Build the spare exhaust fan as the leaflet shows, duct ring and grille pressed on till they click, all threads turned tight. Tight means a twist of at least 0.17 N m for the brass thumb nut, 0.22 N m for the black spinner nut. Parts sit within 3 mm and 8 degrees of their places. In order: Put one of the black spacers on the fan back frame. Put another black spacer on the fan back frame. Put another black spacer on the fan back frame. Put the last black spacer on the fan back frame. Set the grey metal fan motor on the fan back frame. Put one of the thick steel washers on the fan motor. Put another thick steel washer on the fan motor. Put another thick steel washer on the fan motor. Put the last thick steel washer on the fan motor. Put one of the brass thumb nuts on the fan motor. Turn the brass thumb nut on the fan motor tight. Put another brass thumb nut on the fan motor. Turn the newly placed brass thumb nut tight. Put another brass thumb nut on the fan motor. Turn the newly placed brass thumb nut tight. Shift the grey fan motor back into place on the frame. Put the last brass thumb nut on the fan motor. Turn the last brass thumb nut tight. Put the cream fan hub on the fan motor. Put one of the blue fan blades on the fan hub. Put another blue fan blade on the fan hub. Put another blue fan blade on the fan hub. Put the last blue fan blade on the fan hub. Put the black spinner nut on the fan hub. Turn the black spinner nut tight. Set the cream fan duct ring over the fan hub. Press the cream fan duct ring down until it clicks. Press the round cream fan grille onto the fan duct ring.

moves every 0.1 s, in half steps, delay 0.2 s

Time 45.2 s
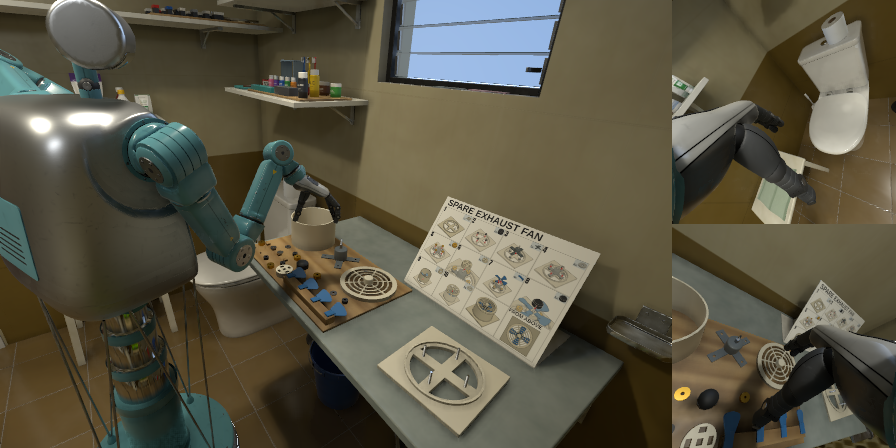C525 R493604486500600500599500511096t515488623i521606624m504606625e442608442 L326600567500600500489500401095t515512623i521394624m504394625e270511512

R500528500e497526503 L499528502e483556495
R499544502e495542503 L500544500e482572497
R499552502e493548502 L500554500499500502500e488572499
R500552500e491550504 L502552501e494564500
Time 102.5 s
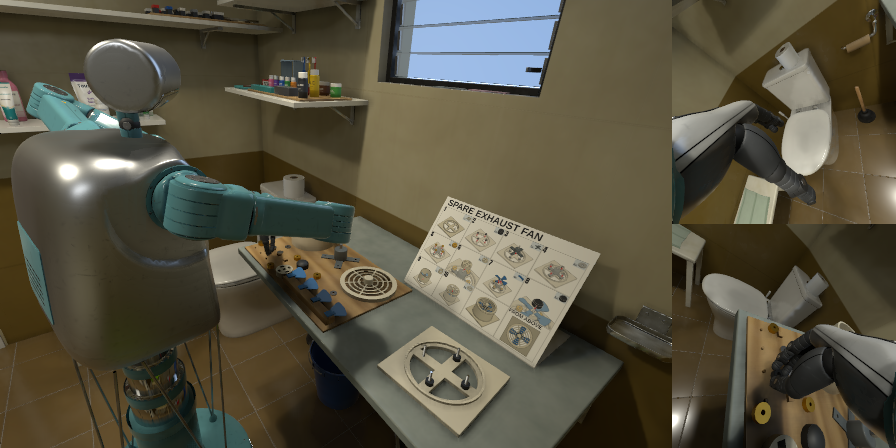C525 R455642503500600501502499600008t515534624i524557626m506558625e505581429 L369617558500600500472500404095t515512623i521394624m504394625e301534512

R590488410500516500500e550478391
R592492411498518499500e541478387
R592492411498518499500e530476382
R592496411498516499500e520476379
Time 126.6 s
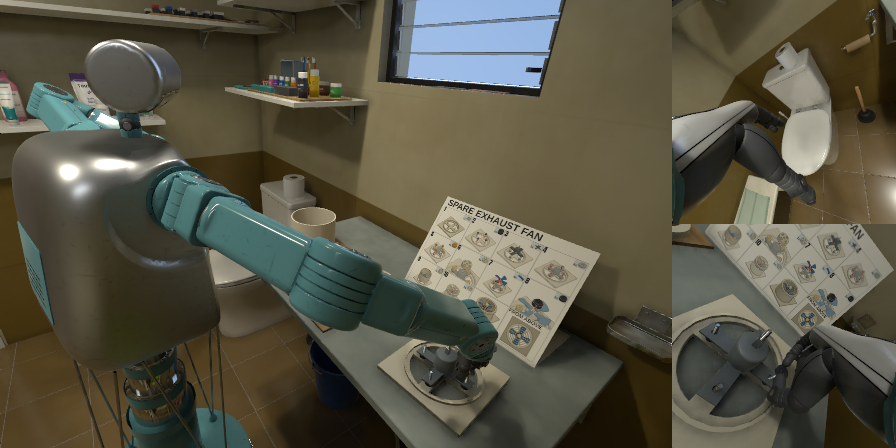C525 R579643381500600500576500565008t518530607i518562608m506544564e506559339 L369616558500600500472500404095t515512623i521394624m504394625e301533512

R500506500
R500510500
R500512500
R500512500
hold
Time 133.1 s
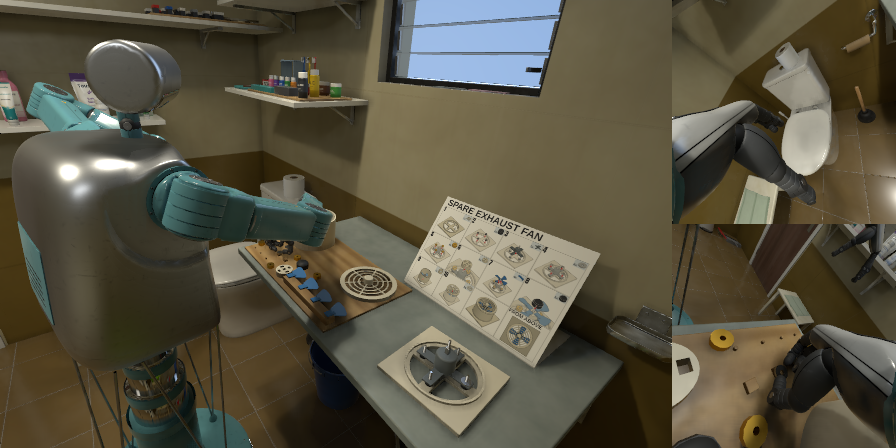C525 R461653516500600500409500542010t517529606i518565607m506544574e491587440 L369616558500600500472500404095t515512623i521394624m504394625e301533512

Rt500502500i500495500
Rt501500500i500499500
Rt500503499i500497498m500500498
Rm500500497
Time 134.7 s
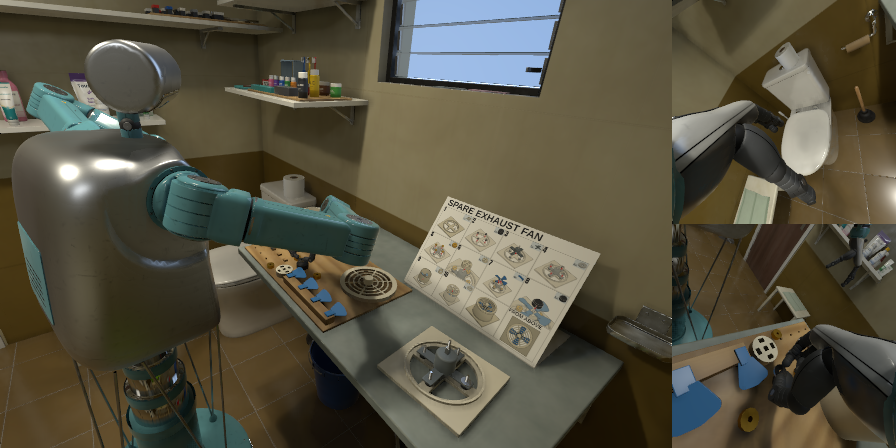C525 R484642485500600500414500551007t518531607i518561608m506544564e516581409 L369617558501600500472500404095t515512623i521394624m504394625e301534512

R575498398498510501500e509482397
R575498398498510499500e502480399
R574498400500510500500e496478406
R572500399499508502500e491476411
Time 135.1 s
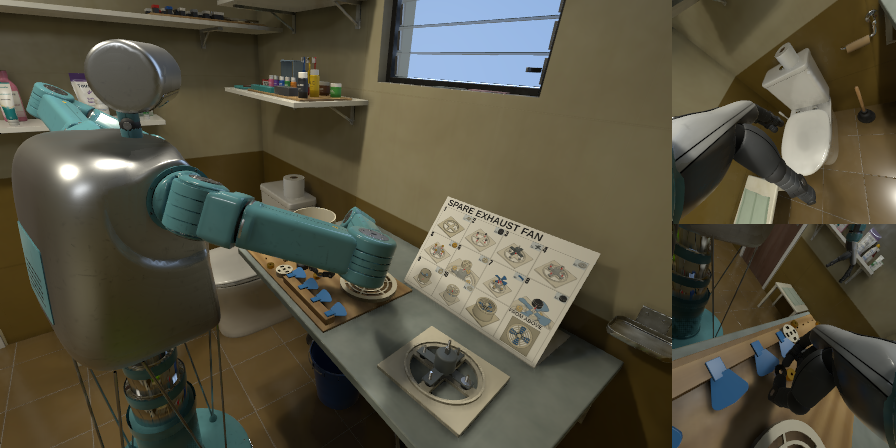C525 R500641463500600501418500557007t518531607i518561608m506545563e520577386 L369616558500600500471500404095t515512623i521394624m504394625e301533512

R574500400498508499500
R575502398498510499500
R575502398498510499500
R575504398500510500500
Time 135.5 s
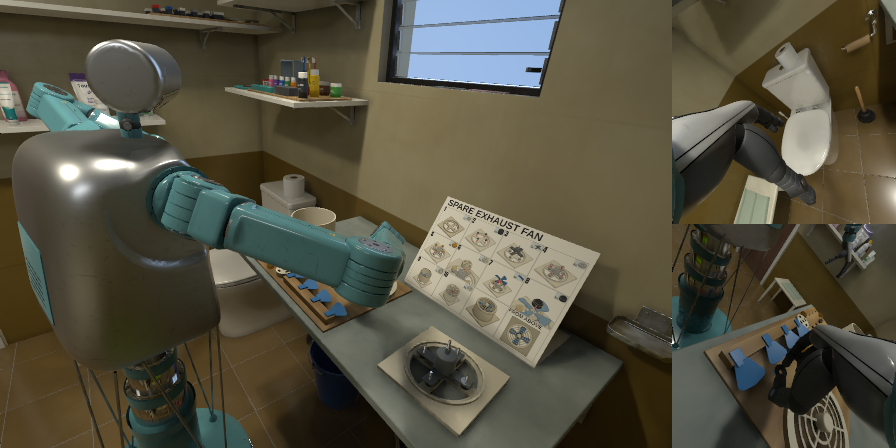C525 R516641442500600500422500562007t518531607i518561608m506545563e519572367 L369616558500600500472500404095t515512623i521394624m504394625e301533512

R574504400500510500500
R574504400498510499500
R574504400498510499500
R574504400498510499500
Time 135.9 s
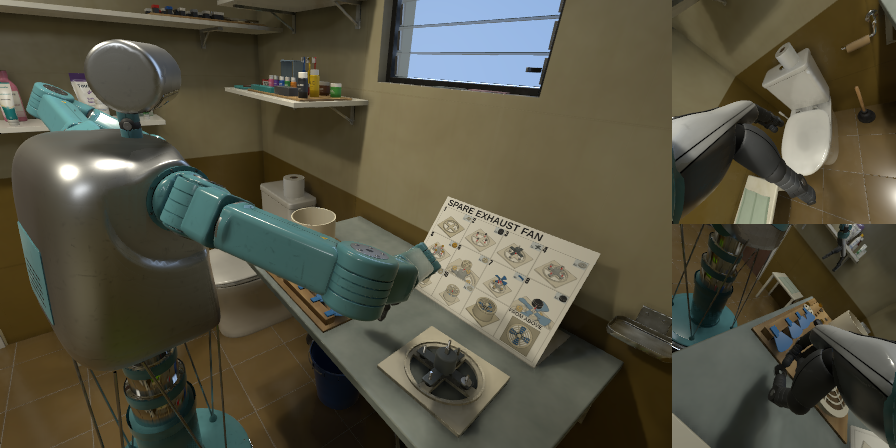C525 R532641421500600501427499568007t518531607i518561608m506545563e515568354 L369616558500600500472500404095t515512623i521394624m504394625e301533512

R574504400500508500500
R572506399500508500500
R565506410498508499500
R555506426498508499500e511508522
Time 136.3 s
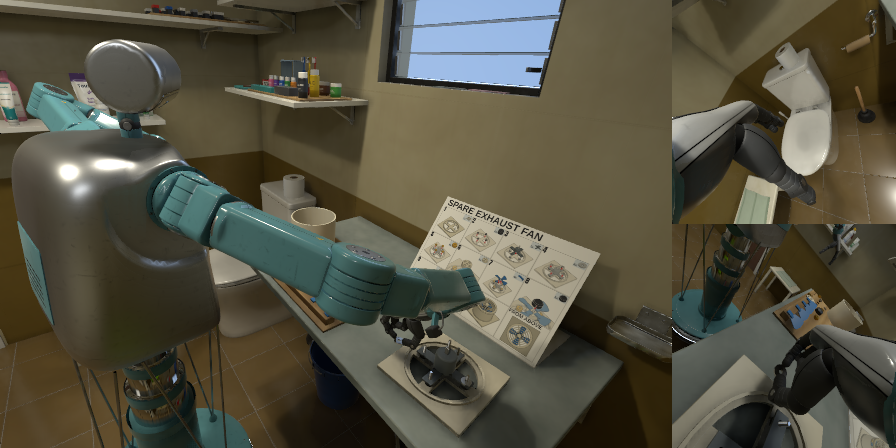C525 R548642399500600501431499573007t518531607i518561608m506545563e513567350 L369616558500600500472500404095t515512623i521394624m504394625e301533512

R541504447498506499500
R525502467
R513502481
R509502490
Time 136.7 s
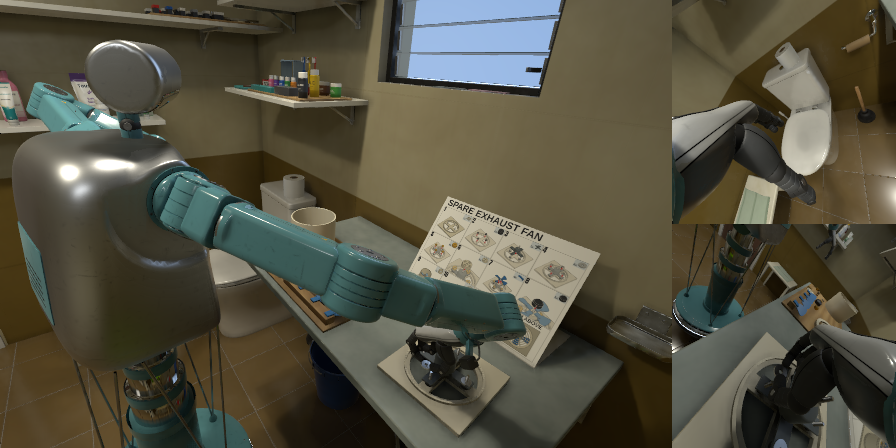C525 R558643385499600501435499576007t518531607i518561608m506545563e514569354 L369617558500600500472500404095t515512623i521394624m504394625e301534512

R505502495498502499500
hold
hold
hold
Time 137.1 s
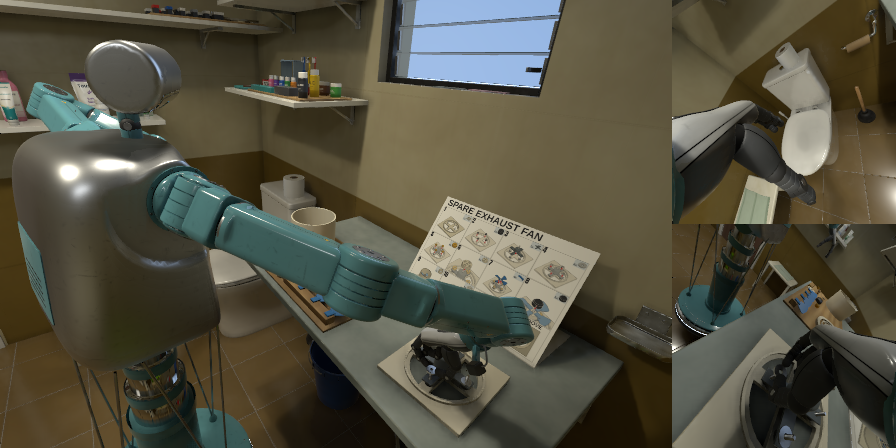C525 R560643383500600500436500577007t518531607i518561608m506545563e515570356 L369616558500600500472500404095t515512623i521394624m504394625e301533512

R501504502
R501506502
R501508502
R501508502
R500508500
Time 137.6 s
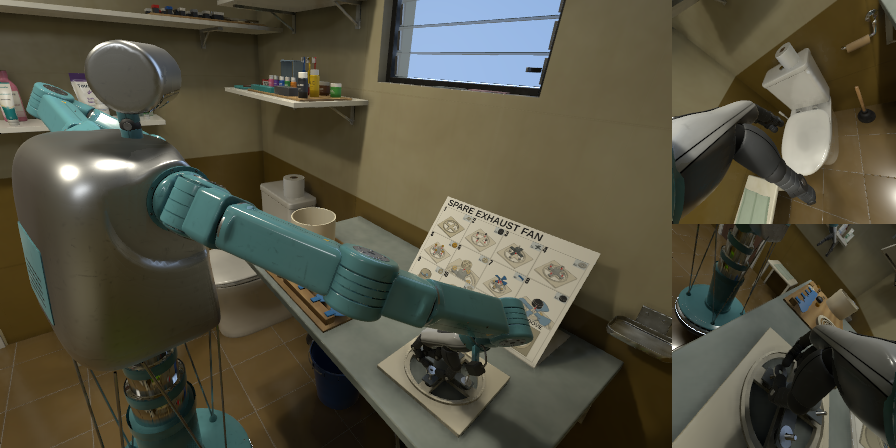C525 R560644383500600500436500577007t518531607i518561608m506545563e515570356 L369616558500600500472500404095t515512623i521394624m504394625e301533512

R500508500
hold
hold
hold
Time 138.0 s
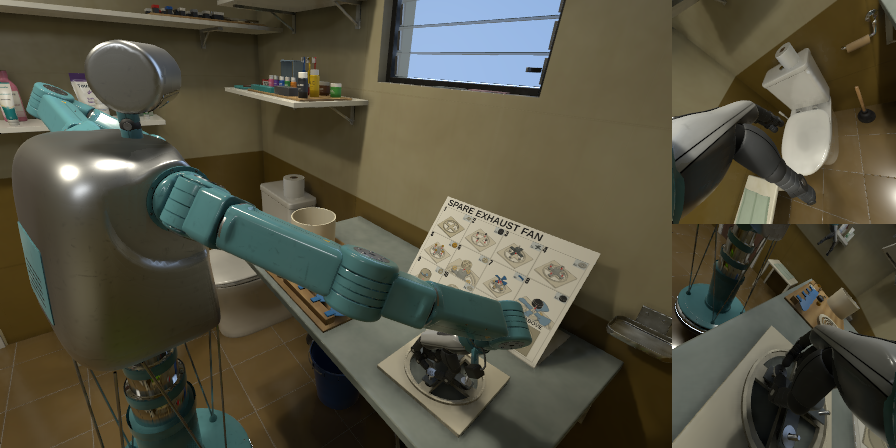C525 R560646384500600500436500577007t518531607i518561608m506545563e516571357 L369616558500600500472500404095t515512623i521394624m504394625e301533512

R500506500t499507497i501491496m500500501
R500514500t500510495i502488494
R500518500
R500516500t501509496i502490495
R500512500t500503499i500497499
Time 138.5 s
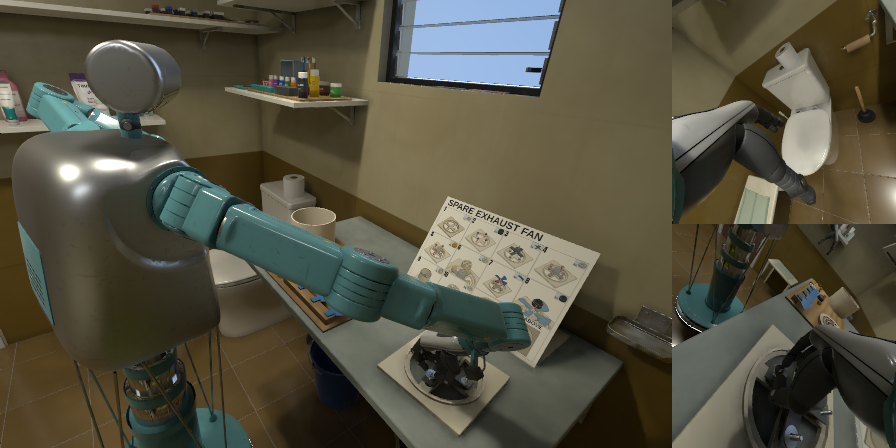C525 R560647384500600500436500577007t517531607i518561609m506545563e516572358 L369616558500600500472500404095t515512623i521394624m504394625e301533512

Rt500499500i500501500
R500502500t500498500i500502500
R500498500t500497500i500503500
R500484500t500495500i499506500m500499503
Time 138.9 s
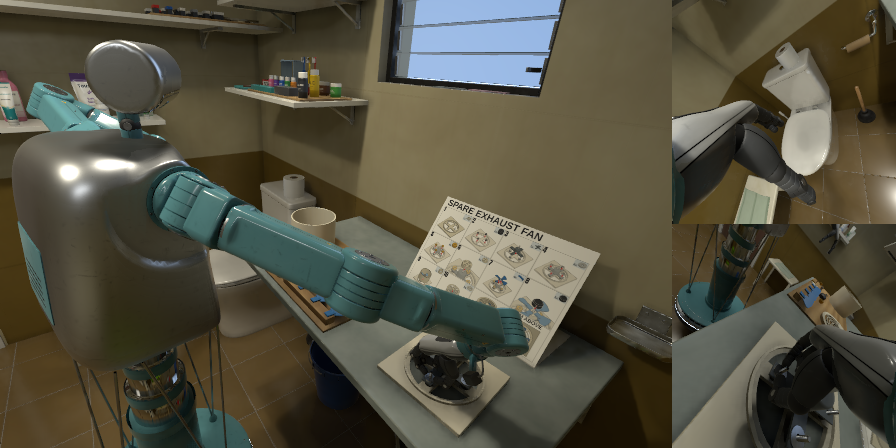C525 R560650384500600500436500577007t517531607i518561609m506545564e516574360 L369616558500600500472500404095t515512623i521394624m504394625e301533512

R498466501t500499499i499503499m500499506
R485450519500504500500t500497499i499505499m500499507
R470446544500510500500m500500506
R448460571501516498500t500498500i500502500m500500505
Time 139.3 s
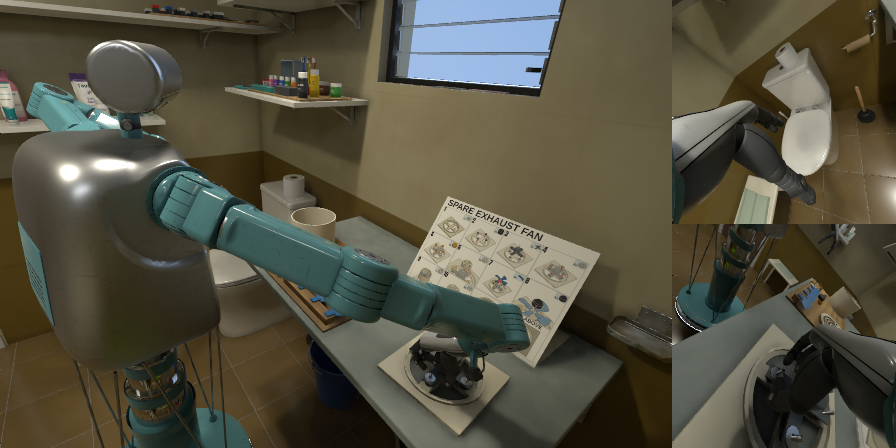C525 R560647384500600500436500577014t517526607i517566608m506544567e515572357 L369616558500600500472500404095t515512623i521394624m504394625e301533512

R430482593502520501500
R420492605502524501500
R420494607502526501500
R420494607502526501500
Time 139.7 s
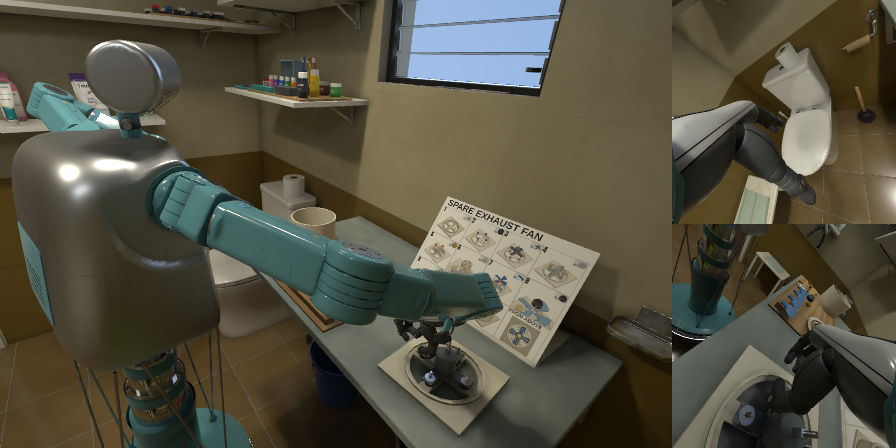C525 R550639397501600499444501583017t517525606i517569608m506543574e511564346 L369616558500600500472500404095t515512623i521394624m504394625e301533512

R420496607501524502500
R420498607501524502500
R420498607502524501500
R420498607502524501500e521518537
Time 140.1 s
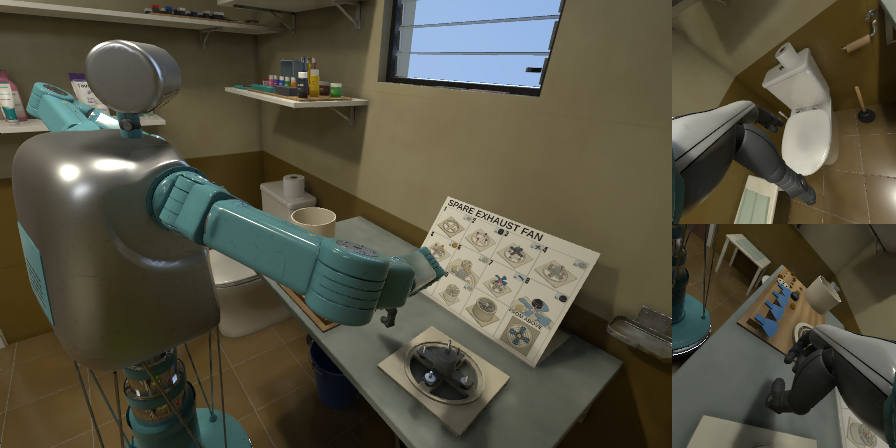C525 R533637419500600499460501591017t517525606i517569608m506543574e510562344 L369616558500600500472500404095t515512623i521394624m504394625e301534512

R422498607502526501500
R422498607502526501500
R420500607502526501500
R420500605502524501500
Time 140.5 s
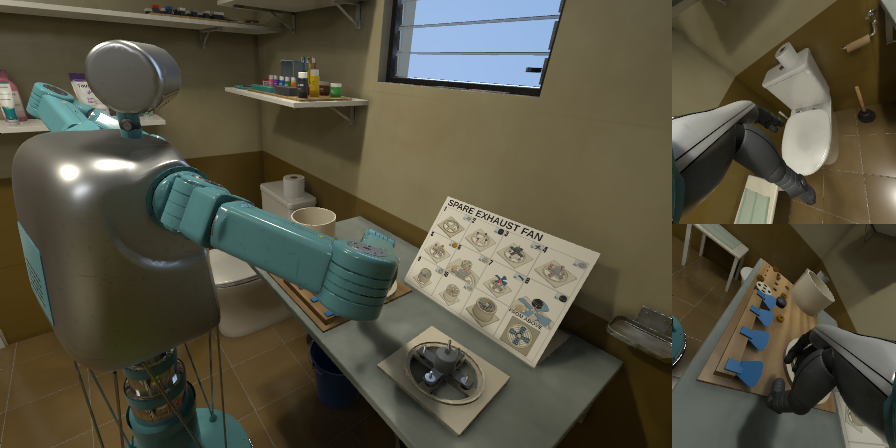C525 R516637441500600499476501597017t517525606i517569608m506543574e514566352 L369616558500600500472500404095t515512623i521394624m504394625e301533512

R422500605502526501500
R422502605502526501500
R422504607502526499500
R422506605501526498500
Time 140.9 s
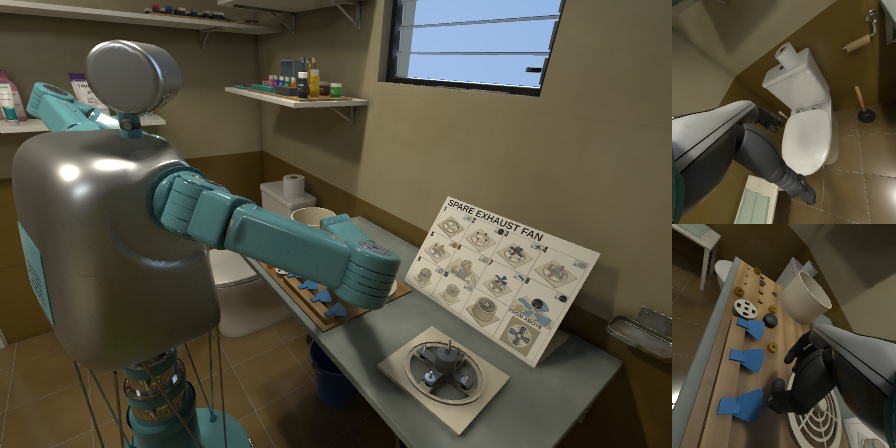C525 R499637464500600499494501600017t517525606i517569608m506543574e519576371 L369616558500600500472500404095t515512623i521394624m504394625e301534512

R422504605500526500500e471548633
R422506605500524500500e458540634
R422508605500524500500e445534630
R422510605501524498500e431530626
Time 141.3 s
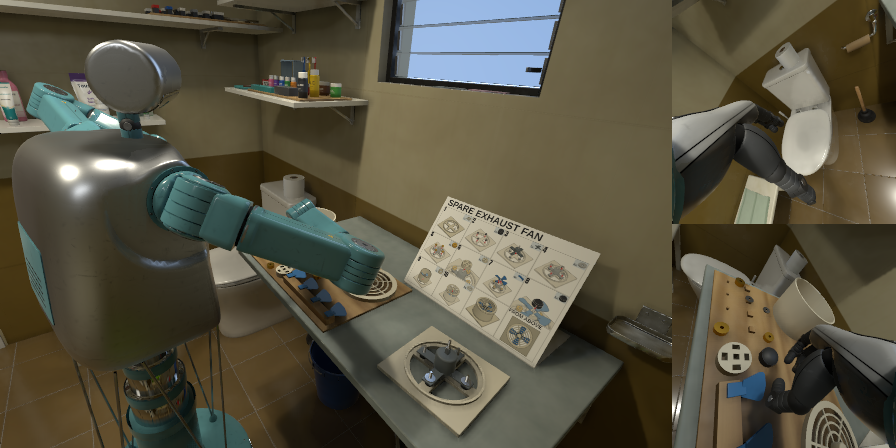C525 R483638486500600500512500599017t517525606i517569608m506543574e516588398 L369616558500600500472500404095t515512623i521394624m504394625e301534512

R423510604502524499500e420522620
R426510600502524499500e415514610
R432508592500522500500
R450508570500516500500
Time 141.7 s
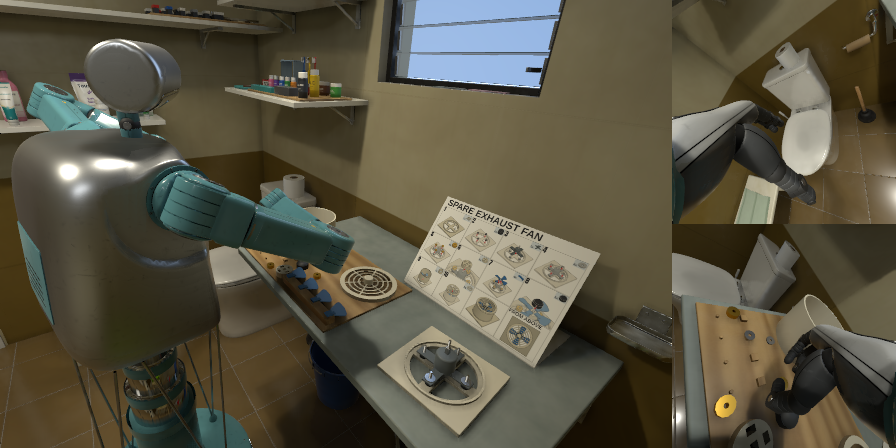C525 R466640508500600500529500596017t517525606i517569608m506543574e502594425 L369617558500600500472500404095t515512623i521394624m504394625e301534512

R470506544500510500500
R489504520
R497502505
hold
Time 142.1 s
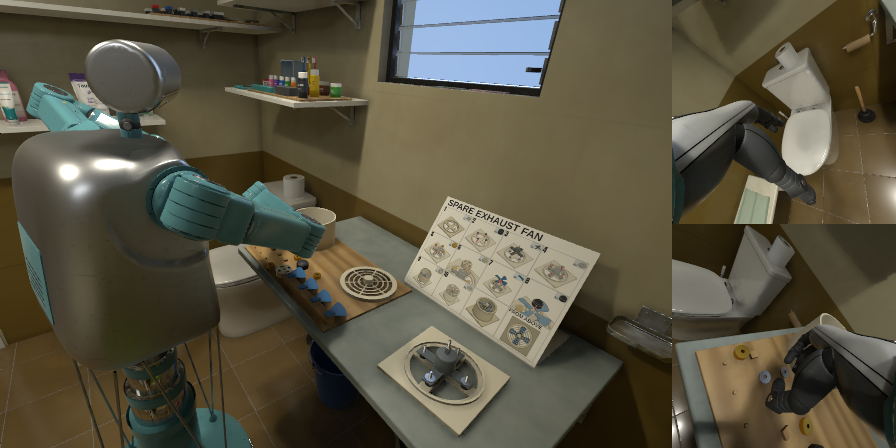C525 R454641523500600500541501591017t517525606i517569608m506543574e487595440 L369617558500600500472500404095t515512623i521394624m504394625e301534512

hold
hold
R502514501
R502528501
R502538499
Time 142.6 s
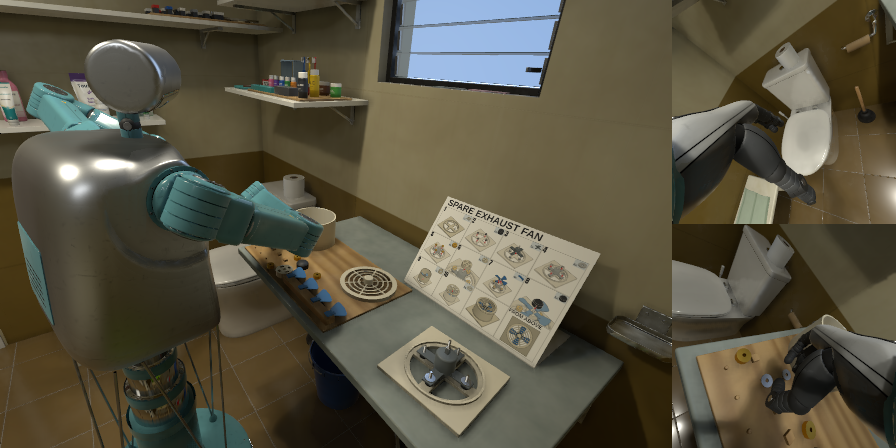C525 R454641524500600500541500591017t517525606i517569608m506543574e486595440 L369616558500600500472500404095t515512623i521394624m504394625e301533512

R502540499501502498500
R502536501
R500530500t500503500i500497500
R500520500t500505500i500495500
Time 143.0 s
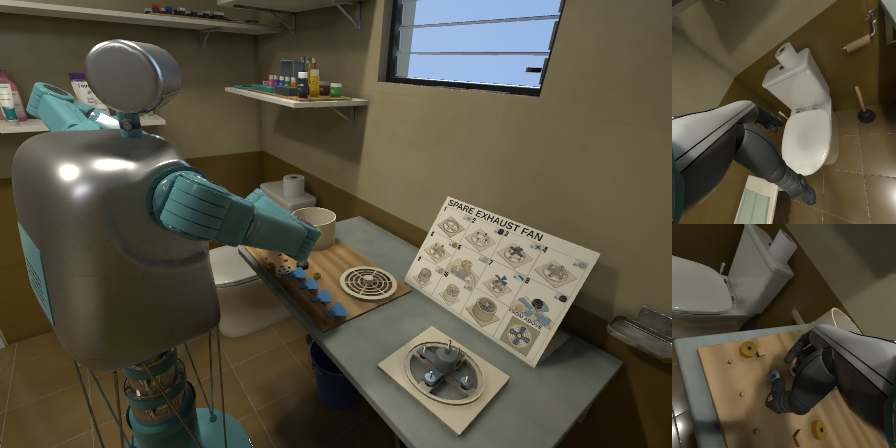C525 R455648524500600500541500591017t517525606i517569608m506543574e484598439 L369616558500600500472500404095t515512623i521394624m504394625e301533512

Ri500495500
R500502500i501495500
Ri501495500
R500500500t501502500i501495500
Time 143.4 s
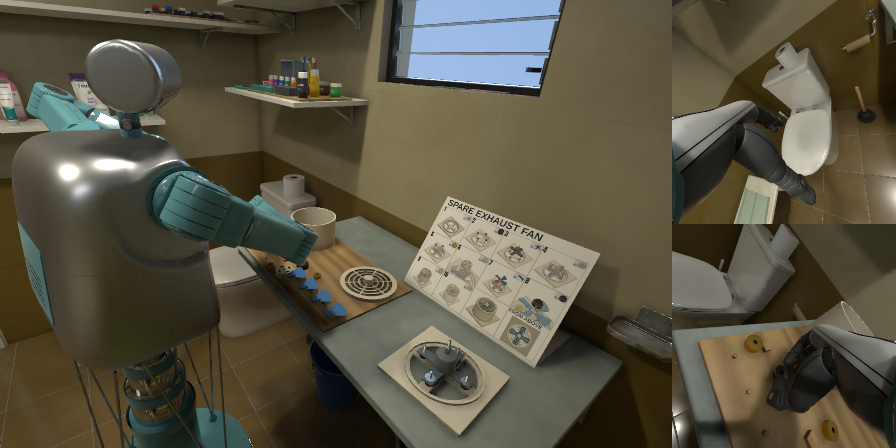C525 R455653524501600500542500591011t517529606i517565608m506543574e483599439 L369616558500600500472500404095t515512623i521394624m504394625e301533512

Rt501500500i500499500
Rt500501499i500498499
Rt500503498i500497498m500500497
hold
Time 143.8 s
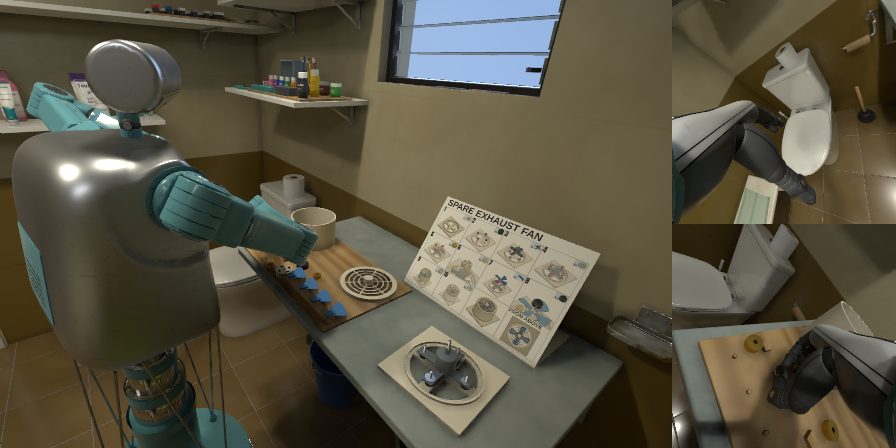C525 R455653524501600500542500591008t517529607i518561608m506543574e483599439 L369616558500600500472500404095t515512623i521394624m504394625e301533512

R500492500t500505498i501495498m500500497
R500474500t500504498m500500497e512484503
R516462486500506500500m500500497
R542458459500518500500m500500497
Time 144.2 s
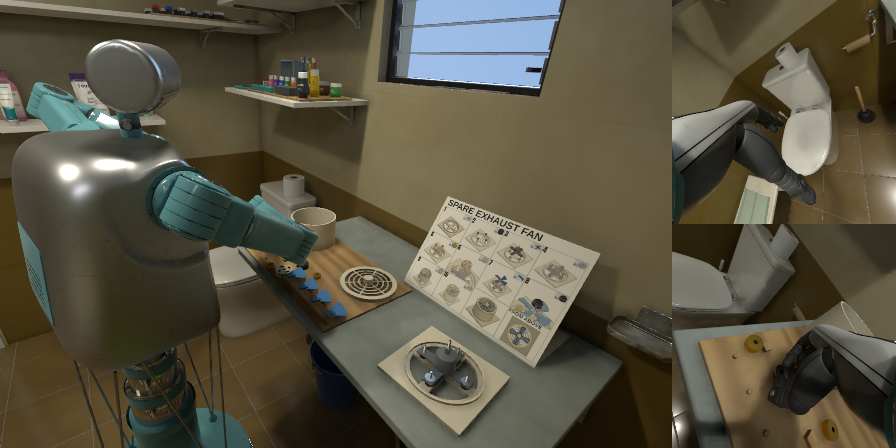C525 R454652524501600500542500591007t518530607i518561608m506543571e483599439 L369616558500600500472500404095t515512623i521394624m504394625e301533512

R568466433500530500500
R584478417500538500500m500500497e558506437
R591488406499544502500e558506429
R594492405498544501500e553504425
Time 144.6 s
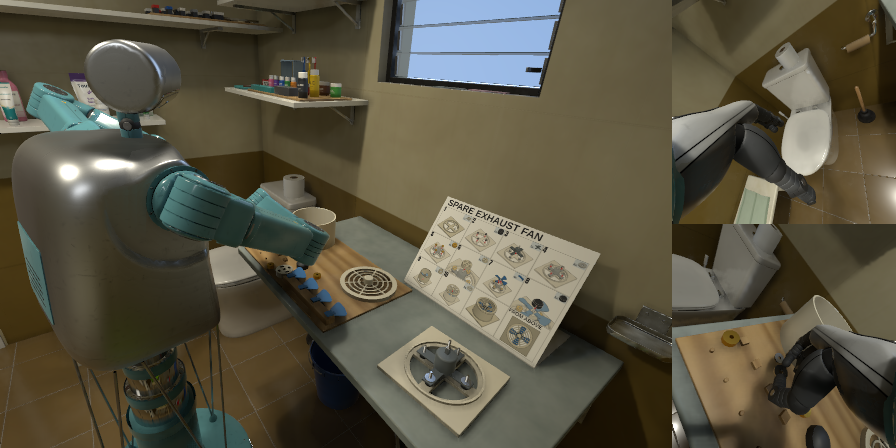C525 R462644516501600501552499585007t518531607i518561608m506544568e491598434 L369616558500600500472500404095t515512623i521394624m504394625e301533512

R596494405498544499500m500501497e545504423
R596494405498544499500e542500422
R596496405498546499500e538498421
R596498405498546499500e534494420
